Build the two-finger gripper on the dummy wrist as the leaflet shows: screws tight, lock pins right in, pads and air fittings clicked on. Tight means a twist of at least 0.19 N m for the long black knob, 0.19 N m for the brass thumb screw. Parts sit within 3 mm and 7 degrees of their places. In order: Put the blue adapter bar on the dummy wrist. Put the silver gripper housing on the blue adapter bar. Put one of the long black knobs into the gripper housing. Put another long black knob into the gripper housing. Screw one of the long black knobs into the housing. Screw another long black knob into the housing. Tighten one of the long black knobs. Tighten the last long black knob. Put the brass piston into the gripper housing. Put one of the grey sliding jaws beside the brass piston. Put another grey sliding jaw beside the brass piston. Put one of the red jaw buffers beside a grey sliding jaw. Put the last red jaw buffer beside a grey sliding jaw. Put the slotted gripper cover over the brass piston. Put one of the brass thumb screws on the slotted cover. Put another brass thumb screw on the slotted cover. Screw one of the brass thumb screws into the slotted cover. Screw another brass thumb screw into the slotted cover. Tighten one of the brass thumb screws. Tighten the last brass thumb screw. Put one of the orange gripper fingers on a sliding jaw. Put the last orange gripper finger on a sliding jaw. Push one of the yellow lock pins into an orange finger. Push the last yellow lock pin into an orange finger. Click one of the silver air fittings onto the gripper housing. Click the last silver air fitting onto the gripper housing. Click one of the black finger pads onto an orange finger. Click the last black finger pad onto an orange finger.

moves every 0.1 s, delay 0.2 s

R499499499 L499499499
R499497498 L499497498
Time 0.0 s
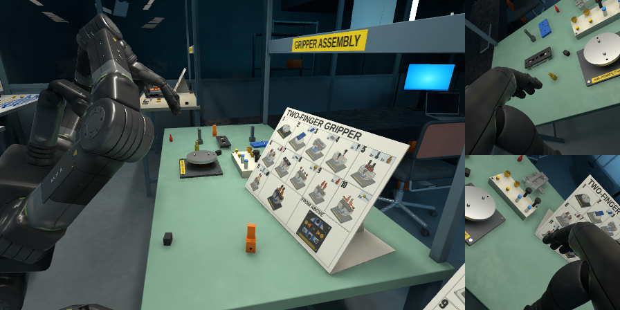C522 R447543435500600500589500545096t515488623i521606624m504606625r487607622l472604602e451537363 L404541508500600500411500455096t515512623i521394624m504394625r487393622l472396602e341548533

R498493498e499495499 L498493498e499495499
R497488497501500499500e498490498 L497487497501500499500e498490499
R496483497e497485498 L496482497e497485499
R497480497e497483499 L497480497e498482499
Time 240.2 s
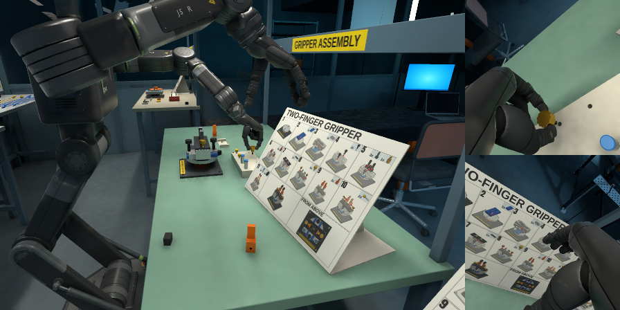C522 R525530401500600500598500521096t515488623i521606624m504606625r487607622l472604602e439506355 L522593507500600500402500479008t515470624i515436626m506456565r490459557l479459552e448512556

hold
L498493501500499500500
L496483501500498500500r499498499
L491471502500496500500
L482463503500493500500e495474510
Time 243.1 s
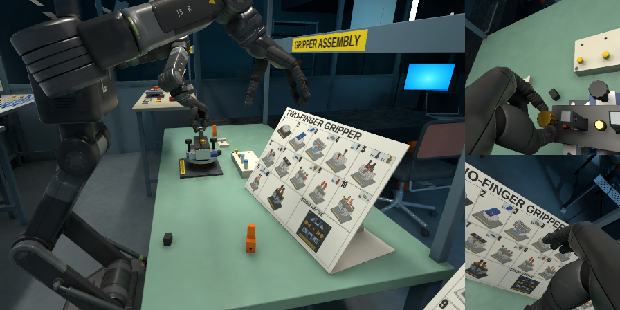C522 R525530401500600500598500521096t515488623i521606624m504606625r487607622l472604602e439506355 L468576513501600498425500433009t515470624i515436626m506455563r490457556l478458551e441496568

hold
L499499500
hold
hold
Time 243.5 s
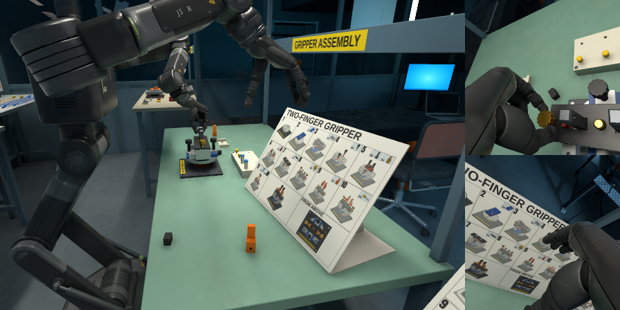C522 R525530401500600500598500521096t515488623i521606624m504606625r487607622l472604602e439506355 L468577513501600498425500434009t515470624i515436626m506455563r490457556l478458551e441496568

L499500501501500500500
L499502501
L499502501501500500500t502486496
L499502500
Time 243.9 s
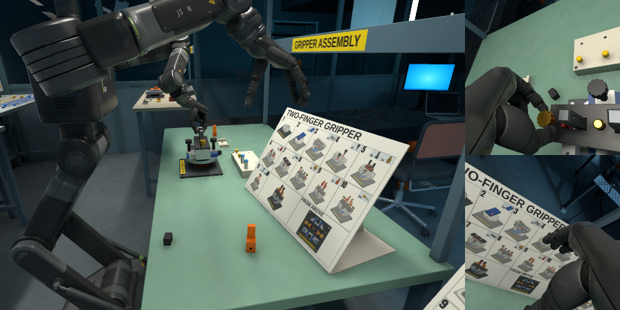C522 R525530401500600500598500521096t515488623i521606624m504606625r487607622l472604602e439506355 L468577512501600499425500434009t515470624i515436626m506455563r490457556l478458551e441496568

hold
hold
hold
L499499501499517501500t502493498i501507498e493493510
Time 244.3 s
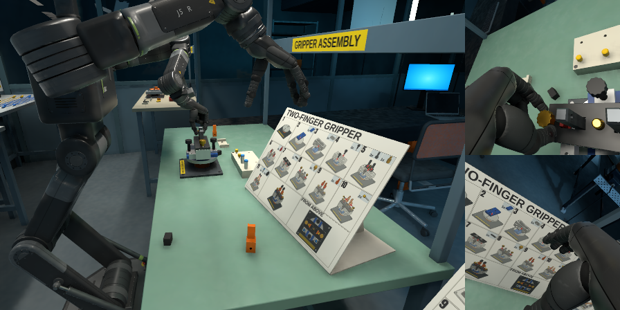C522 R525530401500600500598500521096t515488623i521606624m504606625r487607622l472604602e439506355 L468578512501600499425500433009t515470624i515436626m506455563r490457556l478458551e442497567

L499499501499534502500t501494499i500506499m500500501r500500501l501500501
L499499502499544501500m500500502r500501502l501501501e478488533
L499499501499545500500l501501502
L499499501499545500500t499493498i501507498m500500502e474492533
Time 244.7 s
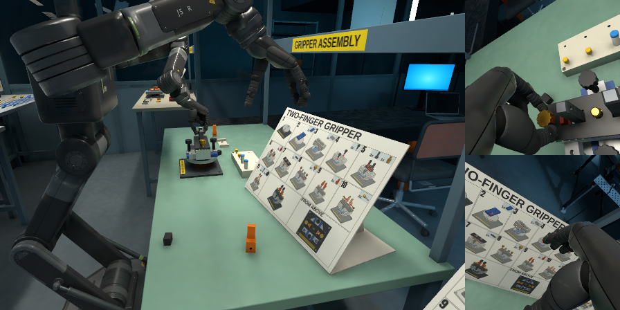C522 R525530401500600500598500521096t515488623i521606624m504606625r487607622l472604602e439506355 L468578512499600499410498457009t516470624i515435626m506455563r490457556l478458551e439495571

L499499501499545500500t499491497i501509497m500500501
L499500501499545500500t499490497i502510497m500500499r500499499l500500499e474498530
L499499501499542500500t499489497i502511497l500499499e477504526
L499499501499528499500t499488497i502512497r500499498
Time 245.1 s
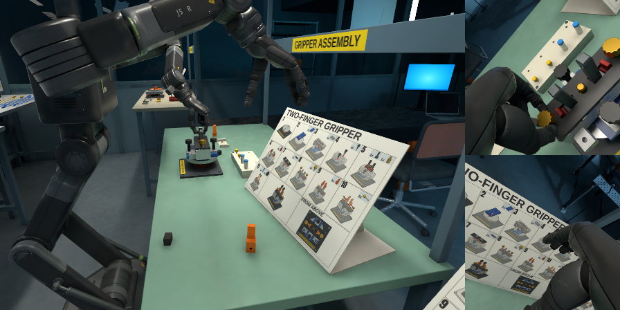C522 R525530401500600500598500521096t515488623i521606624m504606625r487607622l472604602e439506355 L468578512498600499401498516009t517470624i515436626m507456565r490458558l479459553e429492584

L499499501499512499500t500487496i502513496l500499499
Lm500499499
L499499501500500500500
Lt499487496
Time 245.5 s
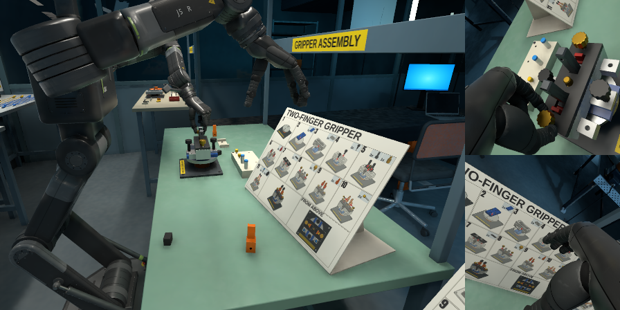C522 R525530401500600500598500521096t515488623i521606624m504606625r487607622l472604602e439506355 L468578513498600499412499547008t516470624i515436625m507456564r490457556l478458551e423492591

Lt500493498i501507498
L499500501501501500500t500499500i500500501m500501501
Lt500501500i500499500
Lt500502500i500499500
L499500500500501500500t500502500i500498499
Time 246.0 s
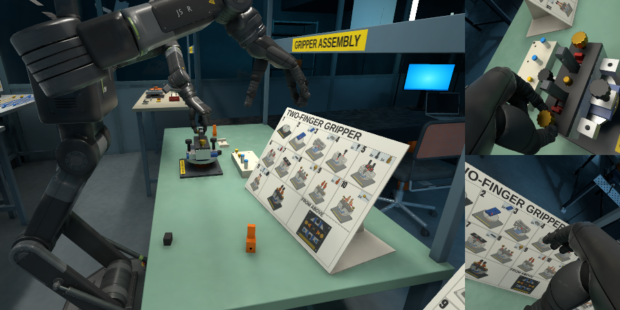C522 R525530401500600500598500521096t515488623i521606624m504606625r487607622l472604602e439506355 L468578513498600500412498548010t517470624i515435626m507455563r490457556l478458551e423492590

Lt500503500i500497500
L499495501500502500500t499506500i500494500m500501503r500501504l501502502
L499486501500504500500t499505500m500500506r500501503l500501503e494492503
L499479501500511500500t499504500m500501507r500502507l501502506e489489507
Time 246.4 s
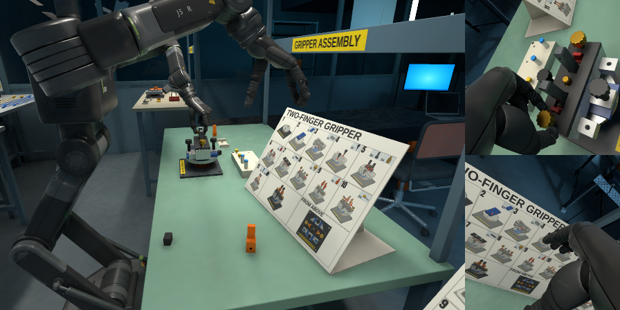C522 R525530401500600500598500521096t515488623i521606624m504606625r487607622l472604602e439506355 L468578512498600500413498549016t516474624i515432626m507456564r490457557l478458551e423492590

L498477501500520500500t499507500i500493500m500500506r500500504l500501503e487490508
L499478502500526500500t500512500i500488500m500500505r500499504e487491508
L499479502499528500500t500514500i500487500r500500502l500500502e489491506
L500478501499528499500t500510500e492505508
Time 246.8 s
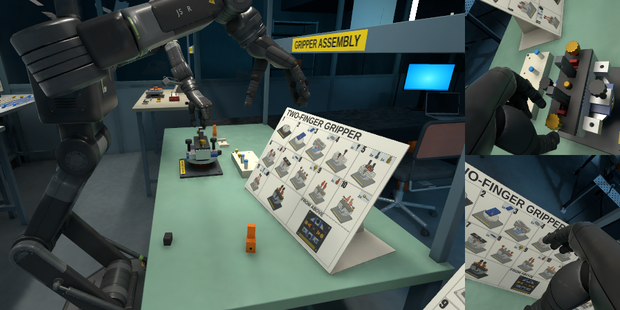C522 R525530401500600500598500521096t515488623i521606624m504606625r487607622l472604602e439506355 L467570513498600501426498568028t515483625i515423626m507457572r490458563l478460556e418488593

L500476501500530499500r500501501e495516510
L499480503500532500500r500501501l500500502
L500490506499533500500
L501502508499533500500r500501501
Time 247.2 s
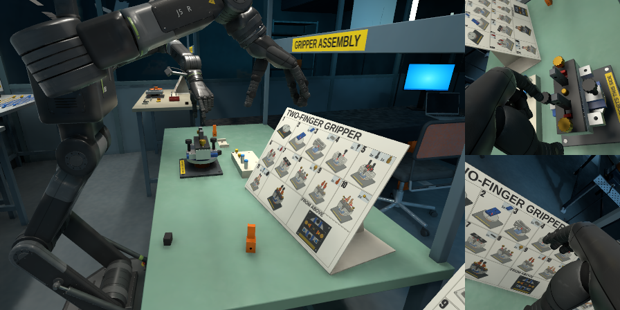C522 R525530401500600500598500521096t515488623i521606624m504606625r487607622l472604602e439506355 L468562513499600502453498589042t515492625i515414626m507456574r490459564l478460558e416490595

L501513508499533500500l501501501
L500519506499532500500r500500501e516524491
L500521505499530499500e517519488
L500520504500527499500
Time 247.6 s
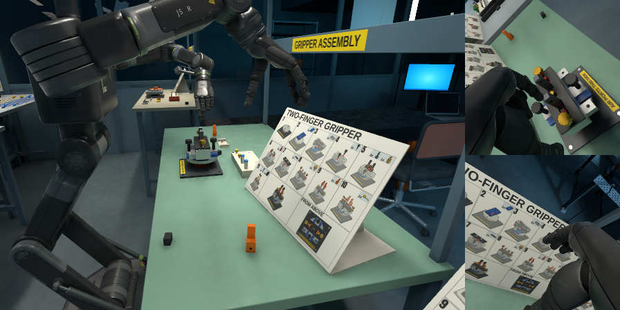C522 R525530401500600500598500521096t515488623i521606624m504606625r487607622l472604602e439506355 L469564515500600500496499600042t515493625i515414626m507456574r490460566l479461560e419500596

L499519503500520499500
L499517502500513500500
L499510501
hold
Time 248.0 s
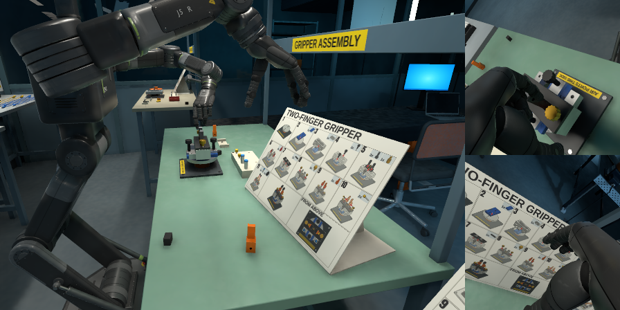C522 R525530401500600500598500521096t515488623i521606624m504606625r487607622l472604602e439506355 L469572517500600500528500596042t515493625i515414626m507456574r490460566l479461560e425508592

L499500501
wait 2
L499502501
L499505502
L499508502
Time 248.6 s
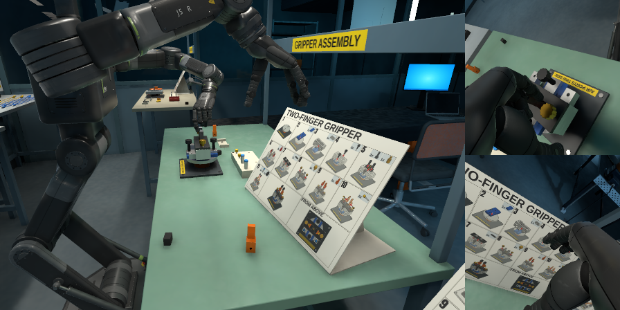C522 R525530401500600500598500521096t515488623i521606624m504606625r487607622l472604602e439506355 L469574517500600500531500595042t515493625i515414626m507456574r490460566l479461560e426510591

L500507503
L500504505
L501501507
L498499508
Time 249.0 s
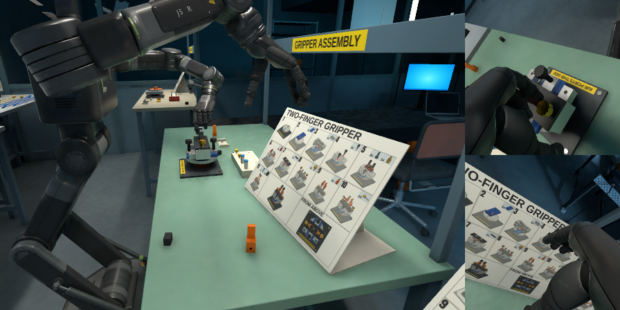C522 R525530401500600500598500521096t515488623i521606624m504606625r487607622l472604602e439506355 L469577517500600500531500595042t515493625i515414626m507456574r490460566l479461560e426511591

L495499509
L493499510i500504500
L494500512
L498500512i501507500
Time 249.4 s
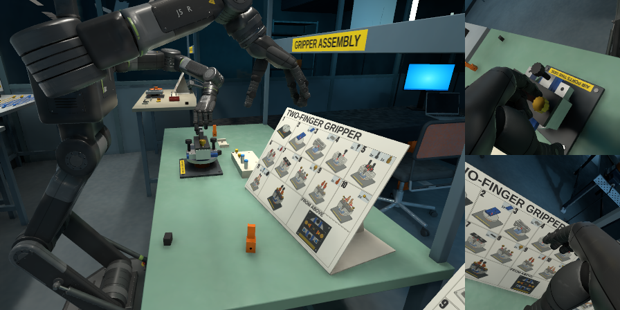C522 R525530401500600500598500521096t515488623i521606624m504606625r487607622l472604602e439506355 L469578519500600500531500595045t515493625i515410625m507456574r490460566l479461560e424512592

L502499512i501509500
L507499510i500511500
L510499508i499511500e502497498
L512499504i498510500
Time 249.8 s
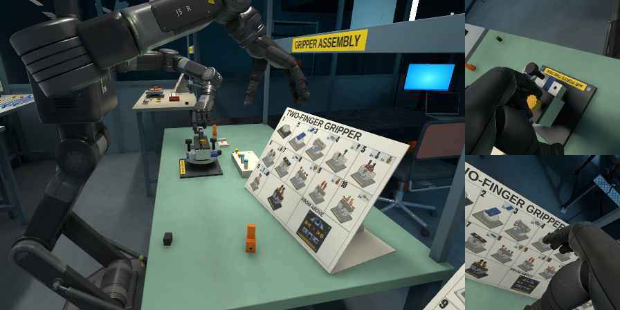C522 R525530401500600500598500521096t515488623i521606624m504606625r487607622l472604602e439506355 L467578523500600500531500595045t515493625i516408625m507456574r490460566l479461560e422512594

L514499500i496507500
L513500495500499499500
L508500491i497498500
L503499490i498494501
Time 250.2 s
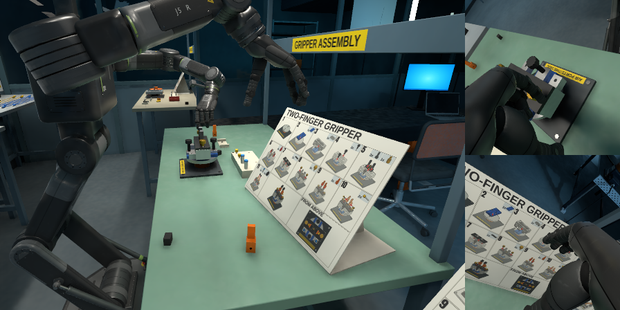C522 R525529401500600500598500521096t515488623i521606624m504606625r487607622l472604602e439505355 L471578525500600500531500595039t515493625i516421625m507456574r490460566l479461560e424512593

L498499489i499492501
L494499490i500491500
L490500491i500489500
L487500493i501488500
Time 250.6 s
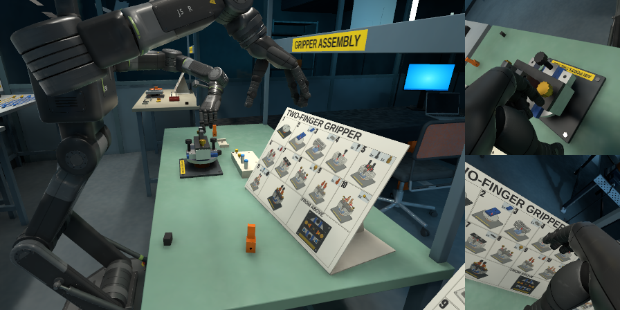C522 R525530401500600500598500521096t515488623i521606624m504606625r487607622l472604602e439505355 L474578521501600500531500595038t515493625i513423626m507456574r490460566l479461560e426512590

L484500497i502488499
L484500502i503494499
L488499507
L492499509i501501500e495496505
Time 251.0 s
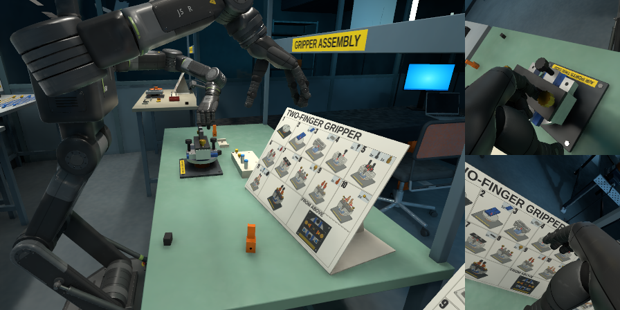C522 R525530401500600500598500521096t515488623i521606624m504606625r487607622l472604602e438505355 L471578519500600500531500595044t515493625i513410625m507456574r490460566l479461560e426512591

L496500510i500504501
L499500510i500506501
L502499510i500508501
L506499510i500510501
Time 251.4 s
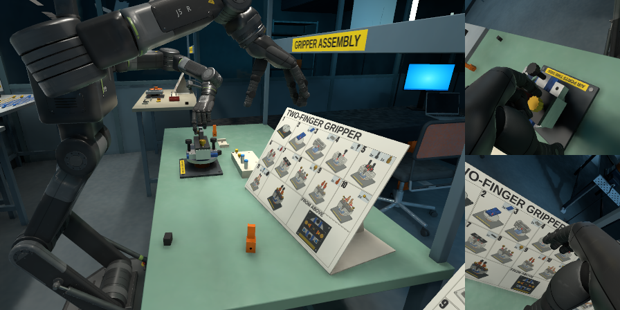C522 R525530401500600500598500521096t515488623i521606624m504606625r487607622l472604602e439506355 L468578521500600500531500595046t515493625i515407625m507456574r490460566l479461560e423511593

L509499509i499512501
L512499505i498513501
L514499501i498512500
L515500496i496510499
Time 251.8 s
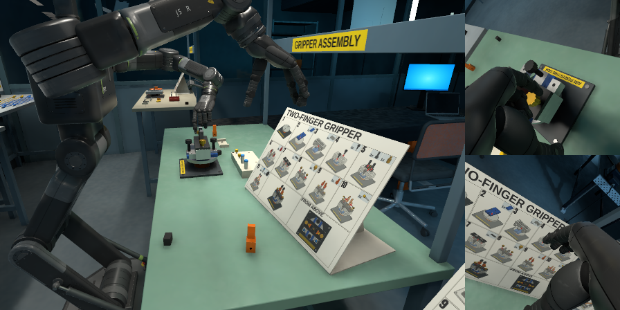C522 R525529401500600500598500521096t515488623i521606624m504606625r487607622l472604602e439506355 L468578525500600500532500595045t515493625i519409626m507456574r490460566l479461560e423512594

L513500491
L506500488i496498500
L500499488i496493500
L495499489i497490500
